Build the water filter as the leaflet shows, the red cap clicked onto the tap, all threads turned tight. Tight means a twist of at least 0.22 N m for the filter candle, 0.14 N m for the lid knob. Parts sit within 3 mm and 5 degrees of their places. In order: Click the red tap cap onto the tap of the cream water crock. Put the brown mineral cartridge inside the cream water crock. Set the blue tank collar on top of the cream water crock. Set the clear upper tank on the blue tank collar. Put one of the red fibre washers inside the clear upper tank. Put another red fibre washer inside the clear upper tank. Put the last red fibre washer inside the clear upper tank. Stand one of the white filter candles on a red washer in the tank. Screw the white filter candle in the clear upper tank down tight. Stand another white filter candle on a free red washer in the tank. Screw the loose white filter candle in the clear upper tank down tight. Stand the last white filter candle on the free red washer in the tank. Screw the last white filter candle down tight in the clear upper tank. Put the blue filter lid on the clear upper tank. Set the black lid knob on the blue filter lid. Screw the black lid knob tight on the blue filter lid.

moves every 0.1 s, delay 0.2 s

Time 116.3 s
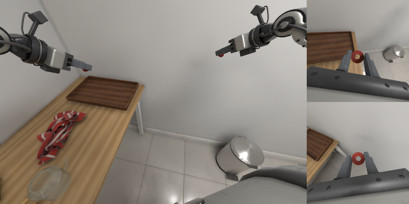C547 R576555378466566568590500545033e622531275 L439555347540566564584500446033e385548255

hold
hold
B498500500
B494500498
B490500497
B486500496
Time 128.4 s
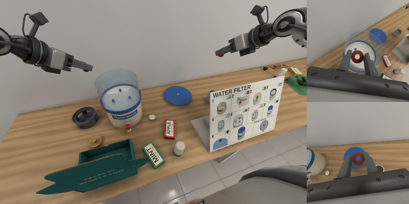C547 R576556378467566567590500544033e623531273 L440556348542565563583499444033e386549254

L501499499
hold
R499501501
hold
hold
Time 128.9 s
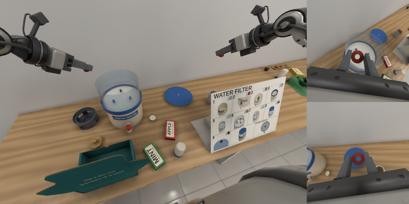C547 R576555378466566568590500544033e623531275 L440555348542565563583500445033e386549255

hold
L507495510499495501500
L515490521497490501500
L524491532497486499500
L528497538498483497500
L525509534496483498500
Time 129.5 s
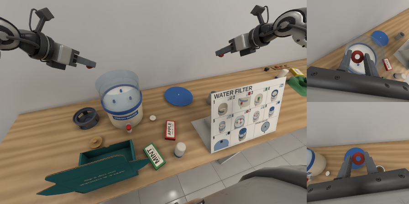C547 R576555378467566568590500544033e623531275 L443553352537567565587499451033e389547260

L519520526492484501500
L512528517489486504500
L507533510487488505500
L504537507486489505500
L504540505486490505500
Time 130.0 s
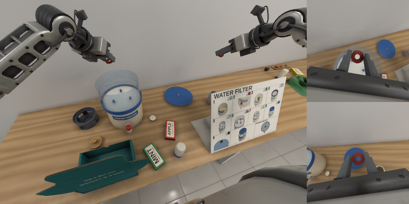C547 R576555378467566568590500544033e622531275 L455560368517575564598496479033e406544277

L503543503491493504500
L501545501496497502500
L500546500
L500544500
L501537500
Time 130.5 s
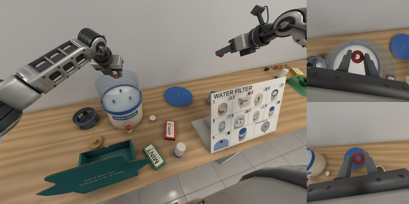C547 R576556378466566568590500545033e622531275 L456582370503587550600500494033e417547282

L500528500
L500515500
L500505500
hold
hold
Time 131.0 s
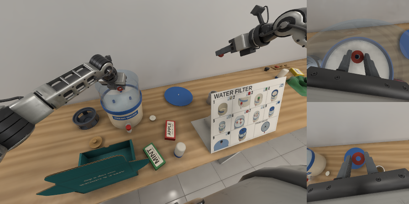C547 R576555378466566568590500545033e623531275 L457600370503587550600500494033e419555281

L499505499
L499509499
L499511500
L500509500
L500506500
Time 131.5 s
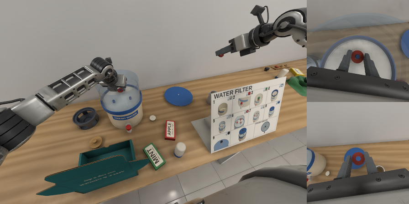C547 R576555378466566568590500545033e623531275 L456602370503587550600500494033e419556280

L500502500
hold
hold
L500500500500500500510
hold
hold
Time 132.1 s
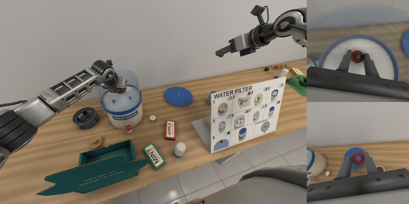C547 R576555378466566568590500545033e623531275 L456605370503587550600500494033e419557280

hold
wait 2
R486499497499496499500 L500486500
R470497493497491498500 L500470500
R456496490496487497500 L500456500
R448496488495484496500 L499449500
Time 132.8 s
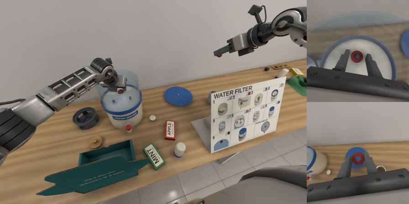C547 R574555377465566566588500547033e622532276 L456602370503587550600500494043e419556280

R444497487495483496500 L496446498501499499500
R444499487496482496500 L490449494504499498500
R444502487496482496500 L477457488509499497500
R444505487496483495500 L466466482513498495500
R445507487497483495500 L459472478514497494500
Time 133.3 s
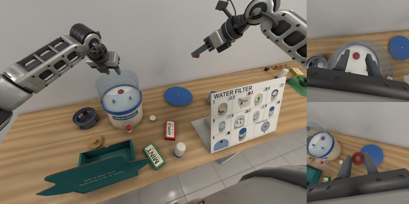C547 R543554370452575546568499573033e612541291 L453573368504584554600498495043e414545281

R446509487498483494500 L458475477513498494500
R447511487498484494500 L457478476511498496500
R447511487497484495500 L455483475508497498500
R447511487497483495500 L454487474505497500500
R447511487498483494500 L453491473502498502500
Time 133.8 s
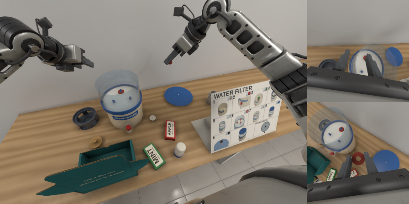C547 R513559363449582526542498591033e594546308 L430559356508568573600490498043e390547262

R447511487498483494500 L453494472500498503500
R448511487498483494500 L452494472499497503500
R448512488499483494500 L452495471499497503500
R448512488500484495500 L452496471499498503500
R449512488500484495500 L452496472499498503500
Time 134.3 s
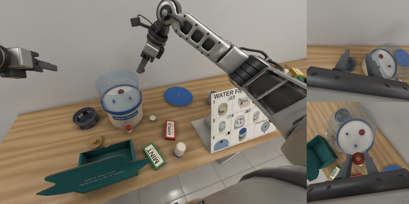C547 R484565356454589505510499600033e569545319 L404554341501567575600494503043e378544240

R450513488500483494500 L452497472499497502500
R451515489501483494500 L453500472500497502500
R454519490501485495500 L452502471501497502500
R470530493501491497500 L452504471
R487540497501496499500 L454505473501498501500
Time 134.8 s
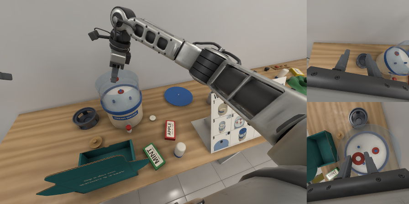C547 R456573350465593492478500597033e539541320 L378553325495567574600499508043e373538218

R497545501500499500500 L462505477501498501500
R499544501 L471504482501498500500
R500538500 L483503490
R500529500
R501516501
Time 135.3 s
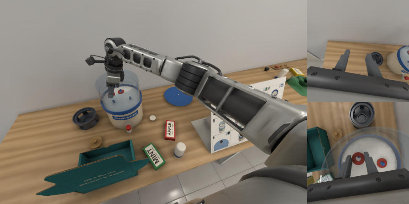C547 R450592349468594490471500596033e529547316 L358555313492565575599500511043e373531201

hold
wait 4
R500499500
hold
hold
hold
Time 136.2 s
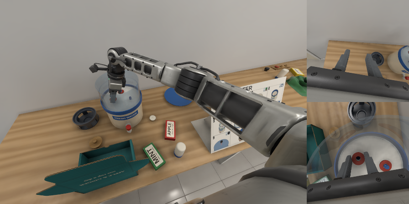C547 R450600349467594490472500596033e529551315 L357555313491565575599500511043e374530201

R499505499
R499511498
R500513499
R500510500
R500505500
hold
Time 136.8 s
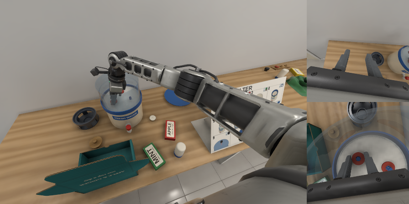C547 R450604348467594490472500596033e529552314 L357555313491565575599500511043e374530201

R500500500
hold
R500500500500500500510
hold
hold
hold
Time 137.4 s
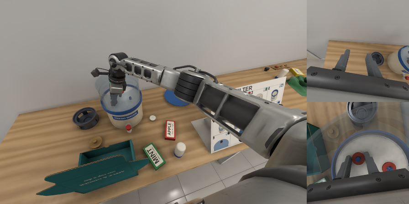C547 R450605348467594490472500596035e529553314 L357555313491565575599500511043e374530201

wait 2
R500486500
R500470500
R500456500
R501449500
R504446501500502501500
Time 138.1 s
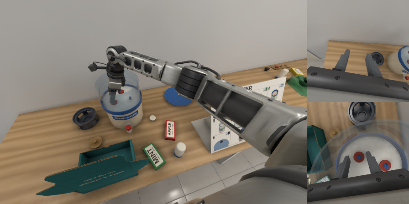C547 R450596348467594490472500596043e529550315 L357555313491565575599500511043e374530201

R508448503499505503500
R515459505498509507500
R522471508498513510500e537507507
R527478510498515511500
R527478510499515512500
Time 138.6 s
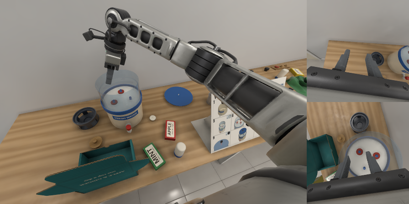C547 R455570350460591493482499598043e536539319 L357555313492565575599500511043e374530201

R527477510500515512500
R527478510501515511500
R527478511501515511500
R528481511501515511500
R529488511501515511500
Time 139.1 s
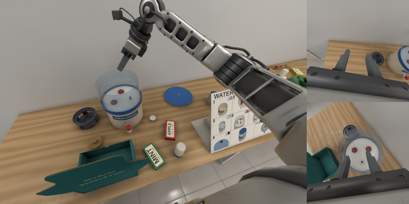C547 R469559355442581506508498600043e558545320 L357555313492565575599500511043e374530201

R529497511502515511500
R526503510502513509500
R520505508502510507500
R511504505
hold
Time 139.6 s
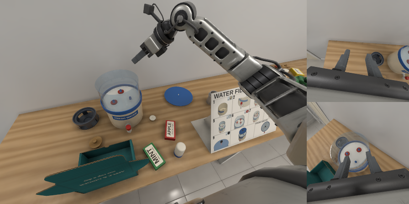C547 R485554361431567528537500593043e578550315 L357555313492565575599500511043e374530201

R500500500500500500500
hold
B499500499
B495500494
B487500483
B478501470
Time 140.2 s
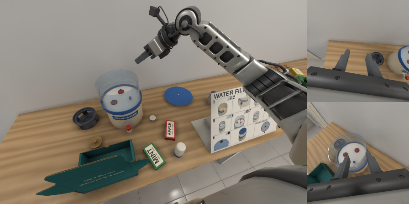C547 R487555362430565530540500592043e581552313 L357555313491565575599500511043e374530201

R502499499 L502498499 B469501458
L501499500 B461502448
B455502440
R501499499 L501499500 B450503433
B447504428
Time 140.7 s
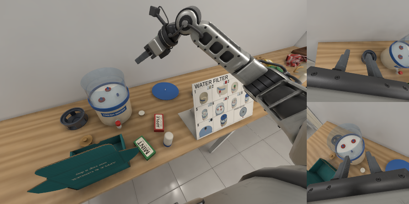C547 R487555362430565530540500592043e581552313 L357555313492565575599500511043e374530201

R501500499 B445504425
B444504424
B445504425
B448504429
B452503435
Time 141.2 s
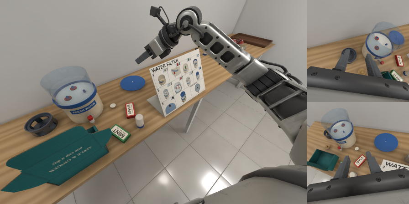C547 R488555362430565530540500592043e582552313 L357555313492565575599500511043e373531201

B457502442
L499501500 B464502451
R499500501 B472501461
R497501501 L498501500 B480500473
B489500485
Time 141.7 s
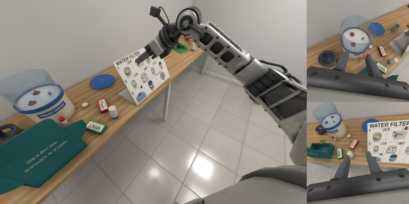C547 R488555362430565530540500592043e581552313 L357555313491565575599500511043e373531202

R498501501 L499501499 B498500494
B507500494
R499501501 L499501501 B515500487
B522500477
R502501501 L501500502 B528499469
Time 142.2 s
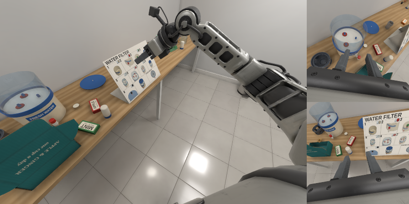C547 R487555362430565530540500592043e581552314 L357555312491565575599500512043e374530201

L501500502 B535498463
B542498456
L500501502 B548498450
L500501502 B553498444
B558497440
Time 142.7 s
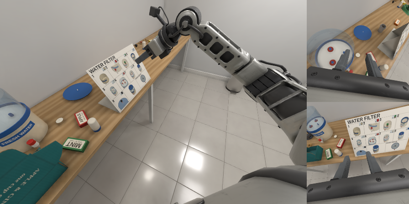C547 R487555362430565530540500592043e581552313 L357555313492565575599500511043e374530201

R501500501 B562496435
B565496432
L501500501 B568495429
B570495427
B570495426
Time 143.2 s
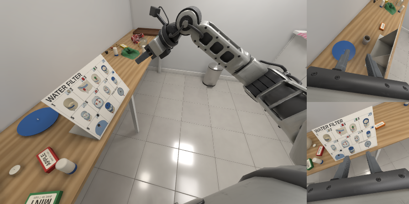C547 R488555362430565530540500592043e582552313 L357555313492565575599500511043e374531201

B570495426
B569495427
R501500500 B568496429
B566496432
B563496435
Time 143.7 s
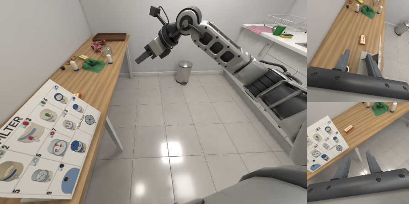C547 R488555362430565530540500592043e583552314 L357555313492565575599500511043e372531209

B558496439
B554497443
B549498449
B543499455
R499500499 B536499462
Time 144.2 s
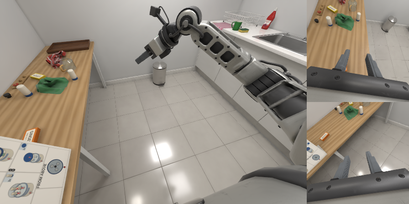C547 R488555362430565530540500592043e582552313 L357555313492565575599500511043e374531201

L500499498 B529499469
B522499476
R500499499 B515500484
R499499499 L499499498 B508500492
B503500499
